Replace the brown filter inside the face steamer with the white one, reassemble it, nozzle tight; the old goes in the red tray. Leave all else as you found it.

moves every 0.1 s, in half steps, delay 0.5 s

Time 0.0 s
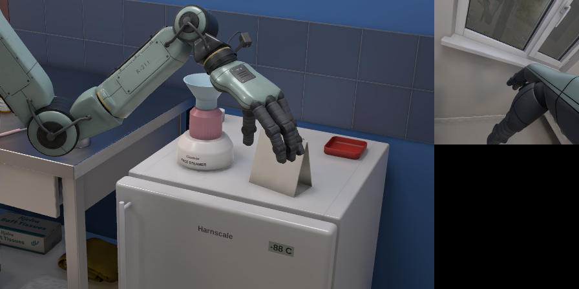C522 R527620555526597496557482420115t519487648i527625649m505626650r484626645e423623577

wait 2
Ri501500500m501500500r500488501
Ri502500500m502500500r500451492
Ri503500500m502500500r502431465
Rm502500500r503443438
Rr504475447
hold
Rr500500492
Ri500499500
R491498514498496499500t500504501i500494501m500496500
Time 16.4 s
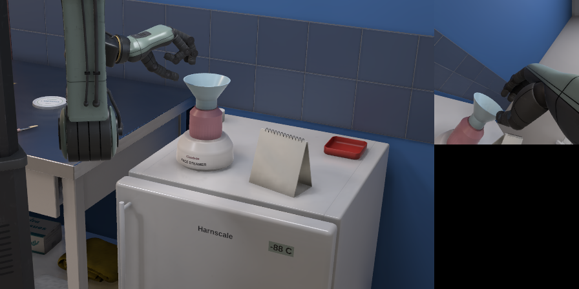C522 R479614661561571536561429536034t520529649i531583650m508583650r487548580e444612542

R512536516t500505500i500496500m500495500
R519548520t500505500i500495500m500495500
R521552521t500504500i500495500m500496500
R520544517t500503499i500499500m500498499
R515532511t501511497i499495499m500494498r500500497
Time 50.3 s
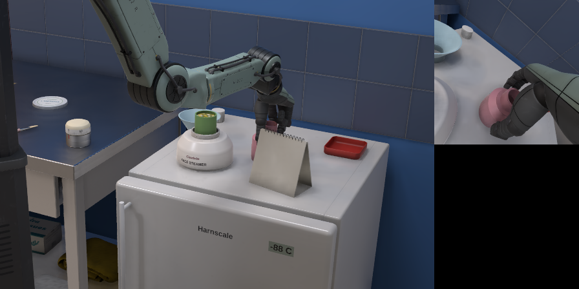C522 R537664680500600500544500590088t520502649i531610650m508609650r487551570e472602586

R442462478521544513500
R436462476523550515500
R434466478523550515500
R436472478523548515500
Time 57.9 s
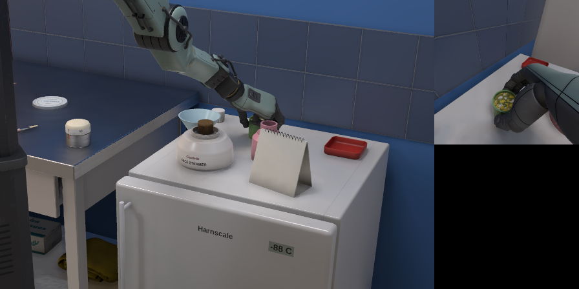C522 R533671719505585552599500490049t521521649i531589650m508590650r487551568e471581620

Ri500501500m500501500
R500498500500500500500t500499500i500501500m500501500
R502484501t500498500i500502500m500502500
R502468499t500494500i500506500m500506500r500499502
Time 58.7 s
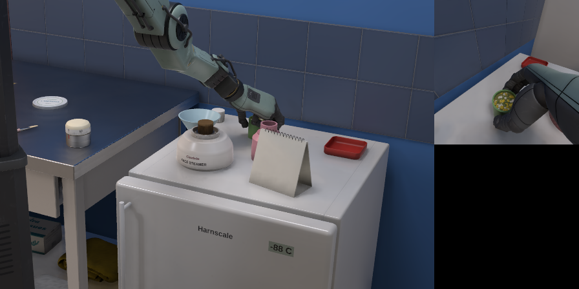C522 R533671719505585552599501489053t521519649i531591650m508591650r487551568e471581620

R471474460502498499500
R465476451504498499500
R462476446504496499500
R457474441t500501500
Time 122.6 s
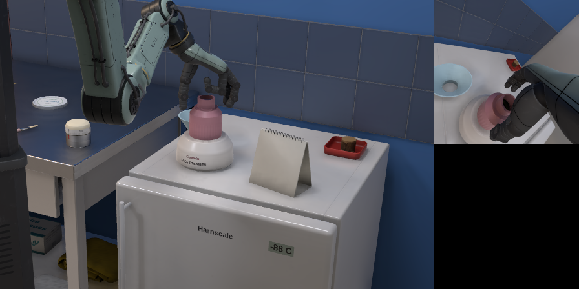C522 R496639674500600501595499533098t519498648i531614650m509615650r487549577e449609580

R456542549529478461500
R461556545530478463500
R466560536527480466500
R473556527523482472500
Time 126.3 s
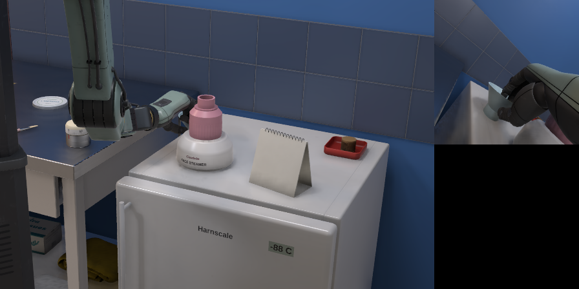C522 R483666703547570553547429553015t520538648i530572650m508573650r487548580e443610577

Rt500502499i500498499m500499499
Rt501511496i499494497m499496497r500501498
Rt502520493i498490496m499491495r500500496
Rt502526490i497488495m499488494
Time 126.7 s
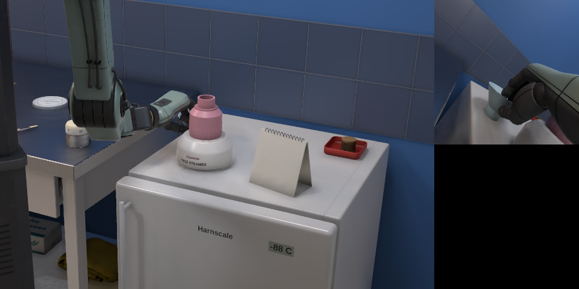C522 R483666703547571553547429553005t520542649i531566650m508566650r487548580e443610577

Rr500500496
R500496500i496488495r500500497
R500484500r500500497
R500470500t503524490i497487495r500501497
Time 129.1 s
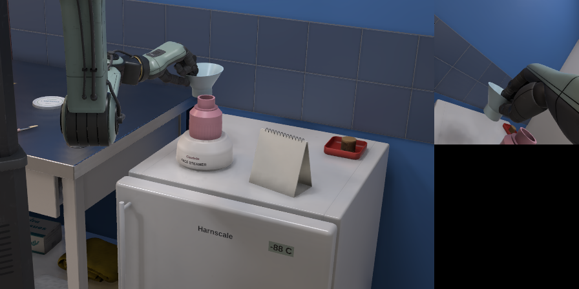C522 R483627689556567548552426542000t520545648i531562650m509562649r487552567e442613559

R502520461
R501524482
R500516494
R500504500498502499500
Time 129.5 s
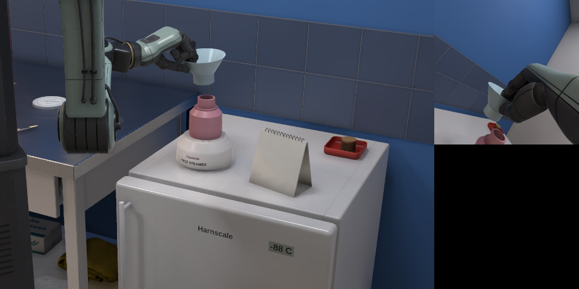C522 R483617675562565545555424534000t520545648i531562650m509562649r487552567e443613550

R500500500
hold
hold
R500504500t504524491i497488495m498488494
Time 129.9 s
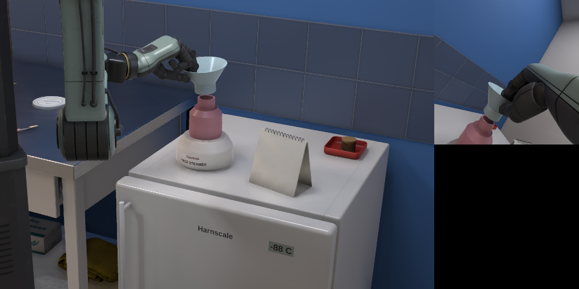C522 R484620666564563543555423531000t520545648i531562650m509562649r487552567e444612543

R499510502501500498500
R499512502
R499510502
R500510500
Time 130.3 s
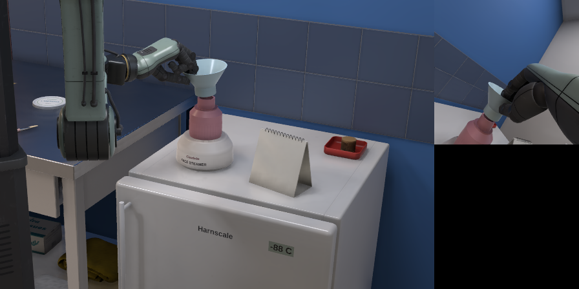C522 R484621665565563542555423531000t520545648i531562650m509562649r487552567e444612543

R504508501
R507506504498500501500
R509502505496500505500
R509500505495500511500
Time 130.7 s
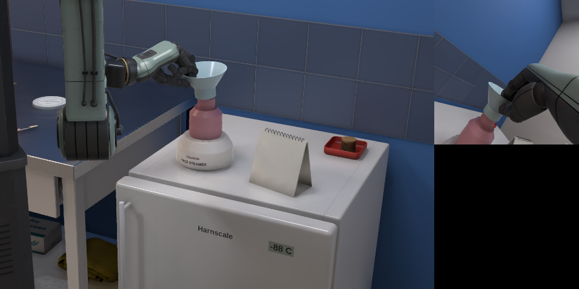C522 R484623666565563542555422531000t520545648i531562650m510562649r487552567e444613543

R509500505493502515500
R507504504492500512500
R504506501496500507500
R501510498
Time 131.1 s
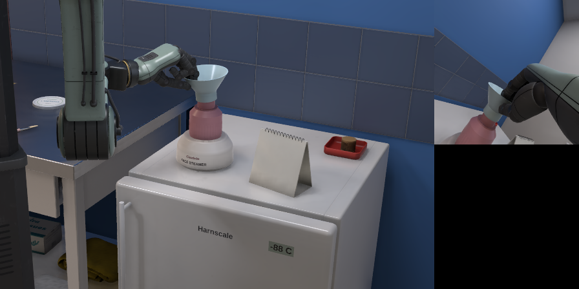C522 R485625666565564542555423532000t520545648i531562650m510562649r487552567e444613544

R500512500t504525490
R500510500
R500508500
hold
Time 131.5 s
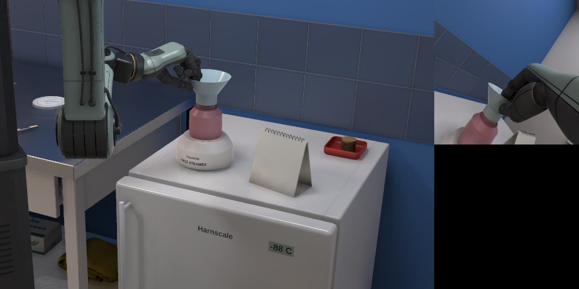C522 R486626667559571538562430536000t520545648i531562650m510562649r487552567e443613545

hold
Rt504523492i497489496
Rt502510497i499495498m498495498
Rt500499500i501500500m500501500
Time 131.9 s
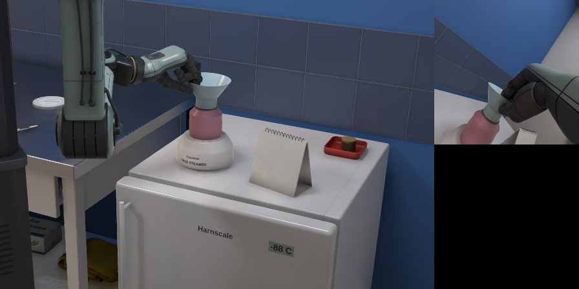C522 R486628667558572538563430535000t520545648i531562650m510562649r487552567e443613545

Ri500501500
hold
Rt500500499i499501500m500501500
Rt500499500i500502500m500502500
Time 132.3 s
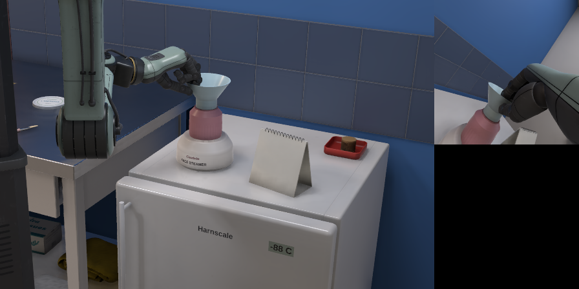C522 R486628667558572538563430535000t520545649i530562650m510562649r487552567e443613545

R498498499t500495500i500507500m500507500r500499502
R491484495t500491500i500512500m499511500r500498506
R485468489t500489500i500513500m499512500r500499506
R477458487t500490500i500512500m499511500r500499507
R471454487500498500500t500490500i500510500m499511500r500499506
R458460495501494498500t500490500i500510500m499511500r500498505
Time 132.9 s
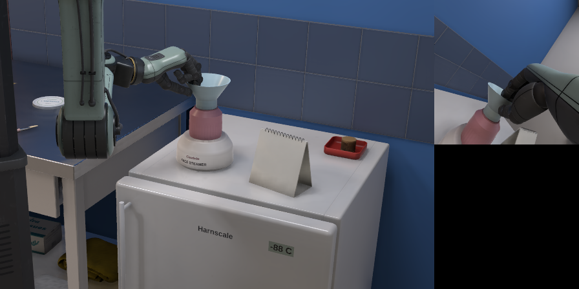C522 R486628667559572538563430535003t520542648i530564650m510564650r487552567e443613545

R440468505501488496500t500489500i500510500m499511500
R421470511504482495500t500489500i500511500m500510500
R407470515506476495500t500489500i500511500m500510500r500500501
R403472516506474495500t500491500i500509500m500509500
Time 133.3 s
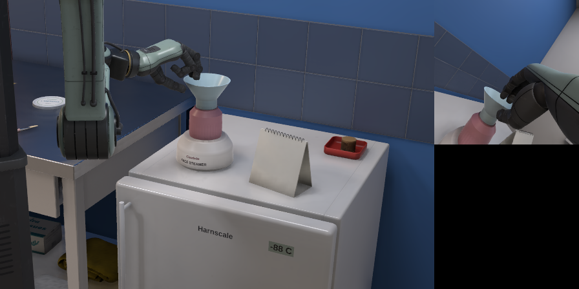C522 R483622665558572538563430535028t520531649i530578650m509578650r487550574e444613544

R410474514504476495500t500496500
R431480512503482497500m500502500
R455486509502488499500t500501500
R479494506
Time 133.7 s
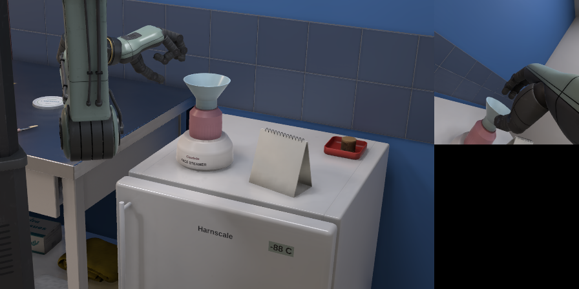C522 R470614666557570544557428539055t520518649i530592650m508592650r487548579e445613544

Rt500501500
R500500500
hold
hold
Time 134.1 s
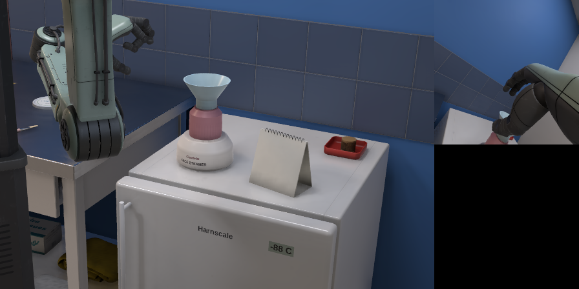C522 R451608669551566555548425546071t520510649i530600650m508601650r487548580e446613545

hold
hold
hold
hold
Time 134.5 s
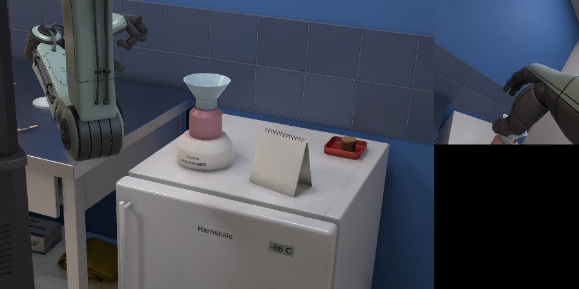C522 R448608670550566557546425546070t520511649i530600650m508601650r487548580e446613545

hold
hold
hold
hold
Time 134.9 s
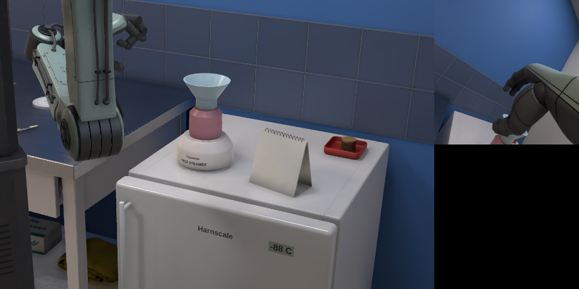C522 R448608670550566557546425547070t520511649i530600650m508601650r487548580e446613545

hold
hold
hold
hold
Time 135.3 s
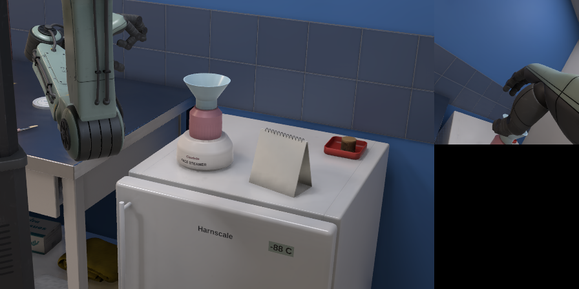C522 R448608670550566557546425547070t520511649i530600650m508601650r487548580e446613545

done
